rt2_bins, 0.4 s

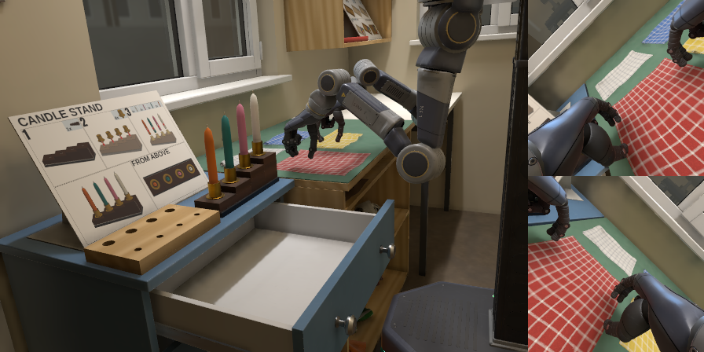R 449 -66 812, 3 1 -100, 99 10 3, 40, tips 15 19 124, 24 74 125, 6 74 125, -10 40 67, -21 39 60. L 467 138 813, 3 -1 -100, -98 21 -4, 40, tips 15 -20 124, 24 -74 125, 6 -75 125, -10 -40 67, -21 -39 59. Base. Camera 16 1287 1121, 43 -85 -29, -90 -43 -8

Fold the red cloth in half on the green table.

0 108 129 107 128 130 128 150 128 128 128 128 128 128 128 128 128 128 128 128 128 128 128 109 130 107 128 129 127 149 128 128 128 128 128 128 128 128 128 128 128 128 128 128 128 128 128 128
